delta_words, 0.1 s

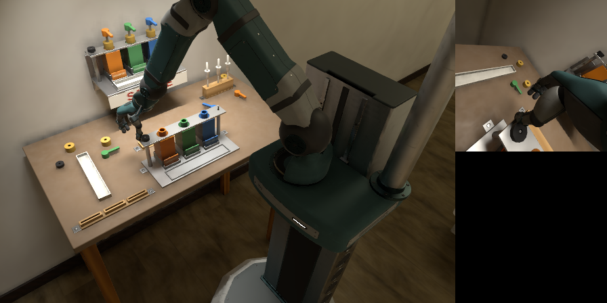R -302 739 897, 0 100 0, -84 0 54, 48, tips 21 17 124, 21 80 125, 4 80 125. Base. Camera 1720, 1 67 74, 100 -2 0

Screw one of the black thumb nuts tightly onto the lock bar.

R right 16 away 14 cw 2 open 1t495500500i500500500m500501500 B500500500
